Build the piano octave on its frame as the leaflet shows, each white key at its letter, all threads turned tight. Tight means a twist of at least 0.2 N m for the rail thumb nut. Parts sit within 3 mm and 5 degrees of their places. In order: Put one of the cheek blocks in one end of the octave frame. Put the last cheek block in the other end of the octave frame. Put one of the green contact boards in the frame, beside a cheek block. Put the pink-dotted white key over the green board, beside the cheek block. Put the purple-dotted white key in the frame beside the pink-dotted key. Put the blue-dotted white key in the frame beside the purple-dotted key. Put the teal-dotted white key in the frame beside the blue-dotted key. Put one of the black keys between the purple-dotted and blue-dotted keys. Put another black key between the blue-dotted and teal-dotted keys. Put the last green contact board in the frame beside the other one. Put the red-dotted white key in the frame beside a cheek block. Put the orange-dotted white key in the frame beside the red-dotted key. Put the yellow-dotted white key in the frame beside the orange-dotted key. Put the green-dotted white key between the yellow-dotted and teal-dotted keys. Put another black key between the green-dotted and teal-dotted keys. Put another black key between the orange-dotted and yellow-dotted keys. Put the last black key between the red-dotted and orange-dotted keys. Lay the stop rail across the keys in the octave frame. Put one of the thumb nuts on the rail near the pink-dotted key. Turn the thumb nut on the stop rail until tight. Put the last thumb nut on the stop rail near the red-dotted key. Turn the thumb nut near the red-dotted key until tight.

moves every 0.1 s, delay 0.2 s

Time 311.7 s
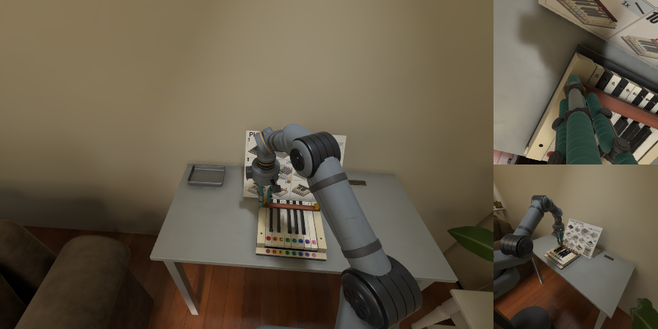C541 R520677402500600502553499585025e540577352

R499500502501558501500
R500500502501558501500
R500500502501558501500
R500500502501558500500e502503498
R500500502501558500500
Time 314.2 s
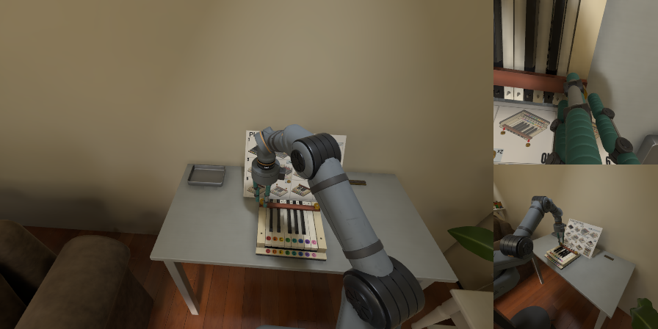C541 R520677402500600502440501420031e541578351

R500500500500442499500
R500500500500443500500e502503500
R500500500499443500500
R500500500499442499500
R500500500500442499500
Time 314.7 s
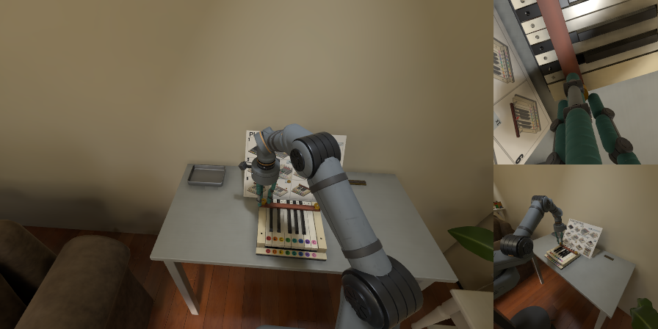C541 R520677402500600502544502410031e541578351

R499500500500443500500
R500500500500443500500
R501500500500443500500
R500500500500443499500
R500500500500443499500
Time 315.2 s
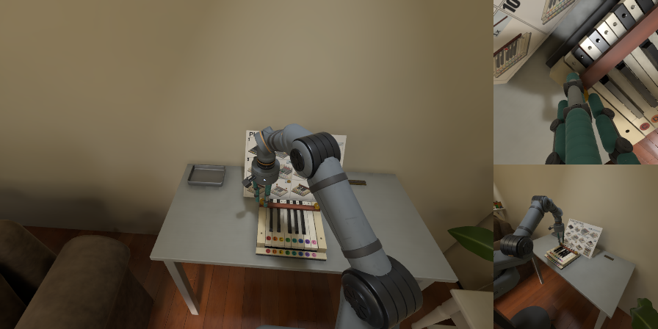C541 R520677402500600502600500497031e540578351

R500500500499442499500e501502499
R501500500499442500500
R500500500500443500500
R499500500500443500500
R499500500500443499500
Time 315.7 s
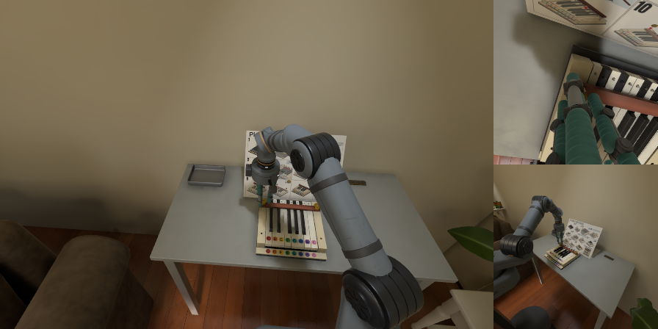C541 R520677402500600501548499588031e541578352

R500500500500443499500
R501500500500442499500
R501500500500442499500
R500500500500456500500e502502499
R499500500500479500500
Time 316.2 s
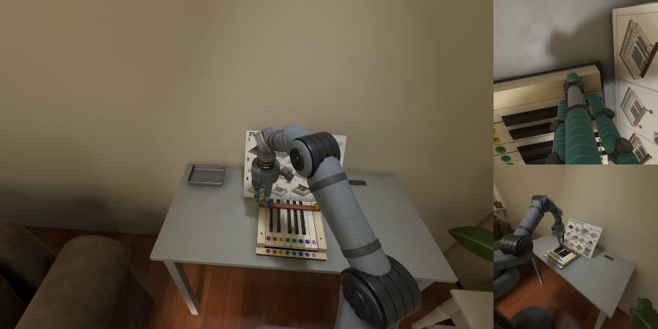C541 R520677402500600502445499583031e540577352

R500500500500495500490
hold
hold
hold
hold
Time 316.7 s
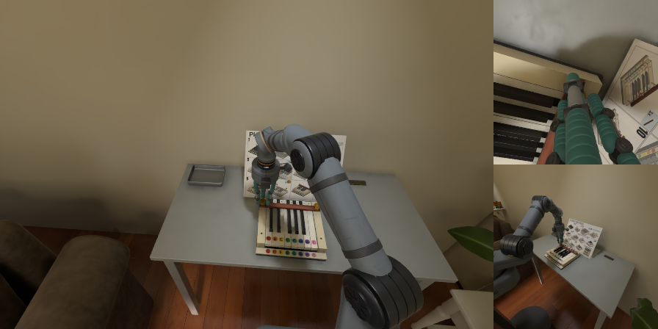C541 R520677402500600502416499555031e540578351

hold
hold
hold
hold
hold
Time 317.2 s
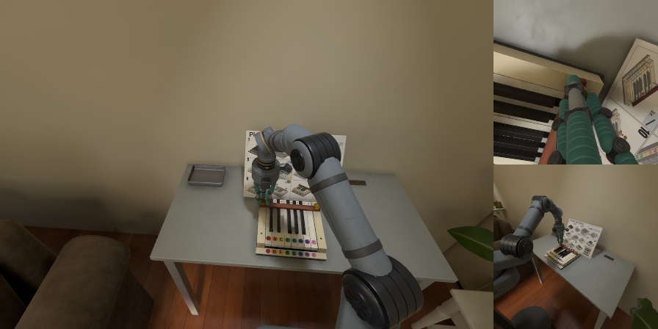C541 R520677402500600501417499555025e540578352

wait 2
R499500502501524500500
R499500502501548500500
R499500502500557501500
R500500502500558501500
R500500502501558501500
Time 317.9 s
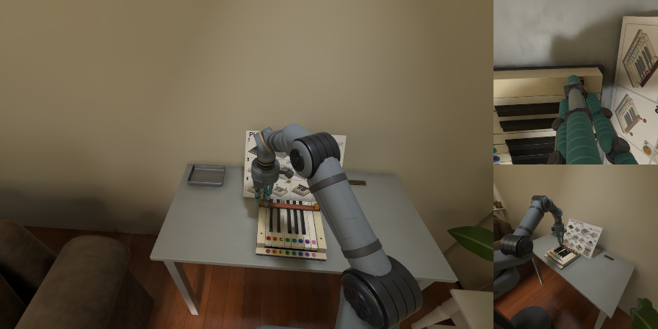C541 R520677402500600501450499586025e540578352

R500500502501558500500e501502499
R500500502501558501500
R500500502501558501500
R500500502500558501500
R500500502500558501500
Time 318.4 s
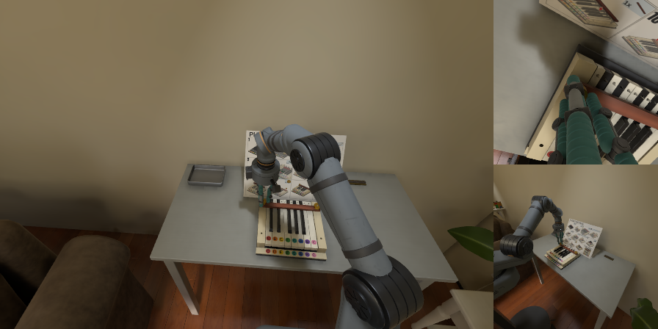C541 R520677401500600501553499585025e540578351

R500500502501558501500
R500500502501558500500e501502499
R500500502501558500500
R501500502501557501500
R501500501501557501500
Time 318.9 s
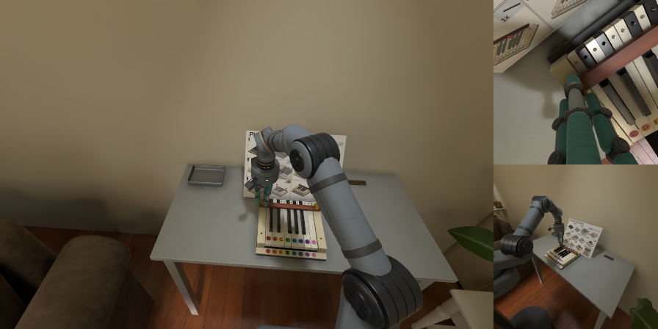C541 R520677402500600501600500491025e540578352

R500500501501557500500
R500500501500558500500
R500500501500558501500
R500500501501557500500e502502497
R500500501501557500500
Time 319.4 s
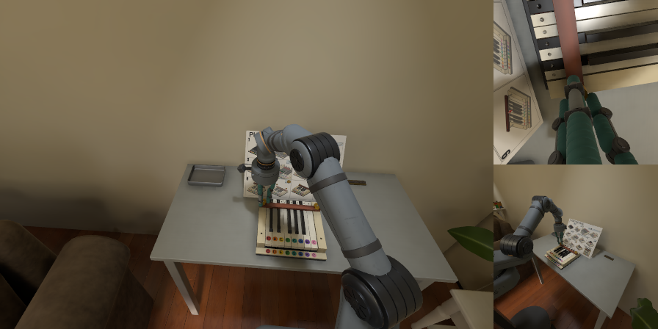C541 R520677402500600501538501408025e540578352

R500500501500557501500
R500500501500558501500
R500500501500558500500
R500500501500553500500
R500500501501533500500
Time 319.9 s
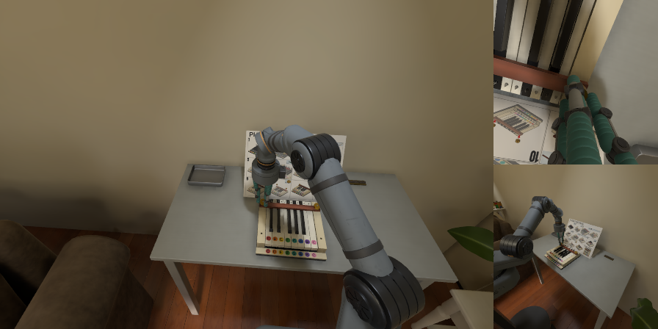C541 R520677402500600501436501423025e541579352

R499500501501512500510
R499500501500502500506
hold
hold
R500500499500495500500
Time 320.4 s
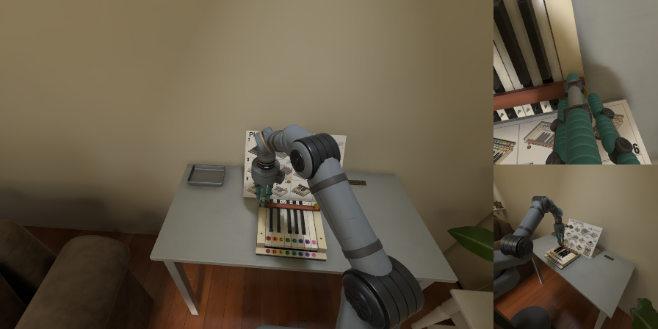C541 R520677402500600501410501456031e540578352

R500500499500475500500
R500500500500454500500
R500500500500445500500
R500500500500443500500e502502499
R500500500500443500500
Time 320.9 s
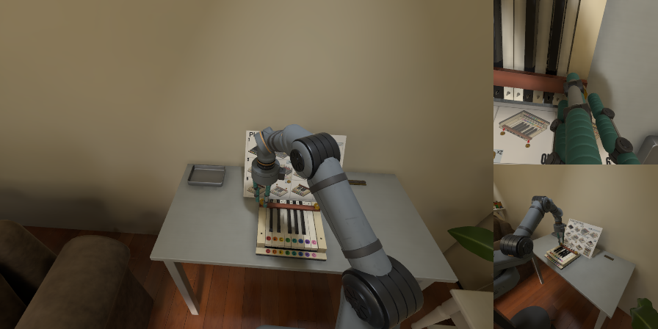C541 R520677402500600501441501420031e540578352

R501500500500442500500
R500500500500442499500
R500500500500443499500
R500500500500443500500
R500500500500443500500
